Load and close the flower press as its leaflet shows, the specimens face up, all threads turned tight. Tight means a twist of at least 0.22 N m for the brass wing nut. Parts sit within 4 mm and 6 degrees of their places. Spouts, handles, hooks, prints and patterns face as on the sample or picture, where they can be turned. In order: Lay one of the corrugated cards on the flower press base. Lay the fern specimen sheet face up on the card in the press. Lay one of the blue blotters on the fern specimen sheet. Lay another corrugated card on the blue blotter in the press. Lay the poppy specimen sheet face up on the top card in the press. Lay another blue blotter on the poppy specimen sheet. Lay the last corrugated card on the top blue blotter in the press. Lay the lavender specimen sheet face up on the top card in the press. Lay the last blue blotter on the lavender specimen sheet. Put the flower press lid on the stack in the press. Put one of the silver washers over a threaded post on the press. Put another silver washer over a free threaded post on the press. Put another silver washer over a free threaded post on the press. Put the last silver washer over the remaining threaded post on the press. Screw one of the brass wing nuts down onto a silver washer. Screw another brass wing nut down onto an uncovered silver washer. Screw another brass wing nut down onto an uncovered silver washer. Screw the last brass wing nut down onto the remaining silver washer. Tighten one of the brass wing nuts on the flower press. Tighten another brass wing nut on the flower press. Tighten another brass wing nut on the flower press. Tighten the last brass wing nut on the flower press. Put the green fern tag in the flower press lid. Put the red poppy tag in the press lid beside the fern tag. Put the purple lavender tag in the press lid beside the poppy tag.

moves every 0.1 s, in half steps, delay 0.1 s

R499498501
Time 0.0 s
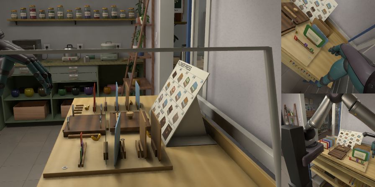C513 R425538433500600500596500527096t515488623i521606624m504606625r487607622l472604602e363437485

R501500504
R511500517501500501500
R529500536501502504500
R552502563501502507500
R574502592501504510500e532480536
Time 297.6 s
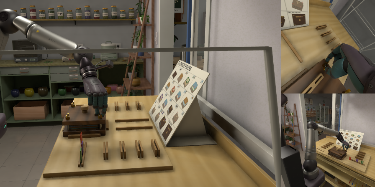C513 R462578515500600500546500411006t507532623i517564625m507544569r490541561l478540555e367495559

R496498498500544500500t508506499i499492498m499500500r499500500
R496498498500536500500t509508499i500490498m500500497r500500497l501501498
R496498498500526500500t509510498i500487496
R493498498501522501500t510507499i500490497m500500497l501501498
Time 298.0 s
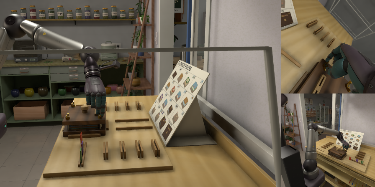C513 R463578515501600500525500403004t506534623i517563626m506544568r490541560l479541555e371499562

R493498498501520501500t509503500i499493498m500500497r500501497l500500498
R494498500501520501500t510500501i499495499m500501498
R494498500500520503500t509499501i498497499m500501500r499501499
R493498501500520503500t510498502m500500502r500500502l500500501
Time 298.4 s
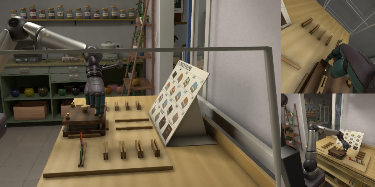C513 R463578515501600500515500401003t505535622i518562626m507544565r490542557l479541553e373501564

R493498501500520503500i498498499m500500503r500499503l500499502
R492498500501520501500t512497502i498499499m500499503r500499503l501499503
R492498500501520501500t512497502m500500503r500499503l501499503
R497498500500498500500m500500503
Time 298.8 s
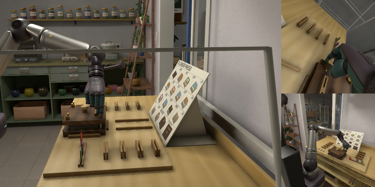C513 R463578515500600500506500400002t503535622i518563626m507544568r490541561l479540555e375502564

Rt513496502r500500502l500500502
Rm500500502
Rr500500501
hold
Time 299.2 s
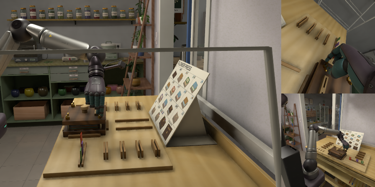C513 R463578515501600500508500400003t503535622i518562625m507544571r490541563l479540557e375502564

hold
R499498499500500500500r500500501
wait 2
R497498500i498500500
R499498499500500500500
